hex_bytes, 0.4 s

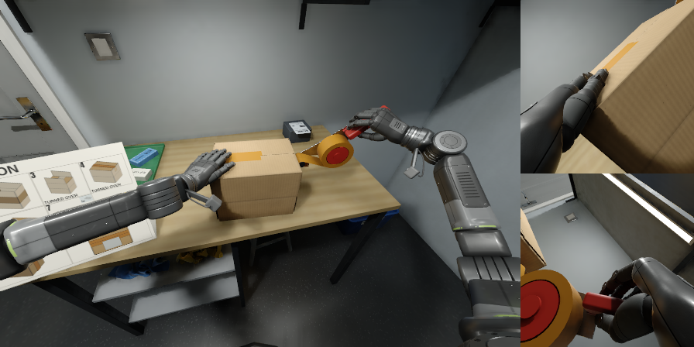R 301 303 560, -46 50 73, -66 -75 10, 14, tips 14 31 124, 22 61 125, 4 61 125, -12 53 119, -27 58 108. L -126 422 430, 14 89 43, -27 45 -85, 30, tips 56 -104 74, 27 -144 96, 4 -154 102, -18 -145 98, -40 -123 85. Base. Head -15 38. Camera 558, 1 66 75, 100 -1 0

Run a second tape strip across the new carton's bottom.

8AA81A8D87868D18FFFEB80E8027F380080080080080080080080080080080080080580680F800800800B9A8008008008008008008008008008008008008008008007FF8007FE800800
